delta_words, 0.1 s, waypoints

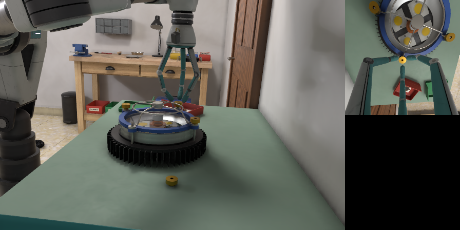R 25 180 797, 0 100 1, -74 0 67, 28, tips 0 -21 199, 18 10 199, -18 11 199. Base. Camera 294, 1 28 96, 100 -4 0

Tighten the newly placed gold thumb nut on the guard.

R down 1 ccw 50 close 1t500501500i500500500m501500500 B501500500
